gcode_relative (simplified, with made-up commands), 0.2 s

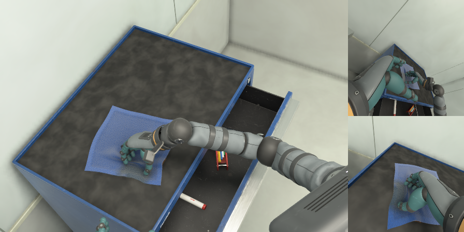R 586 -124 879, 9 32 -94, 100 -7 7, 55, tips 14 11 125, 21 81 125, 4 81 125, -13 81 121, -27 84 109. L 445 78 1040, 21 -97 -9, -97 -22 13, 96, tips 15 12 123, 21 -106 124, 4 -106 125, -13 -107 122, -28 -104 102. Camera 147 239 1845, 36 -47 -81, -86 -50 -9

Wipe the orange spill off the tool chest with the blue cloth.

T1 G91 G1 X7.1 Y21.6 Z-0.1 A0.0 B0.0 C0.0 S45.3
T1 M100 (thumb) 0.1 8.2 -1.1
T1 M100 (index) 0.0 -5.1 0.0
T1 M100 (middle) 0.0 -2.0 0.2
T1 M100 (ring) 0.3 -5.2 0.0
T1 M100 (little) 0.0 -6.0 0.0
